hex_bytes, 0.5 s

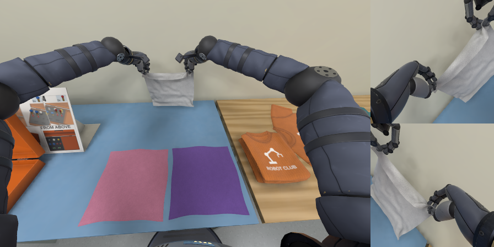R 22 273 643, -3 93 36, -37 -35 86, 0, tips 16 44 122, 23 58 125, 6 56 124, -10 43 56, -22 42 51. L -207 274 629, -3 93 36, -26 34 -90, 0, tips 16 -45 121, 23 -58 124, 6 -57 123, -10 -43 56, -22 -42 51. Base. Head -3 46. Camera 532, 0 72 70, 100 0 0

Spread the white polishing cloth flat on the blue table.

7E38657E07DD7FA81CFFF8008008008008008008008008008008008008008008007DC7A97E18237FF808FFF800800800800800800800800800800800800800800800800800800800800
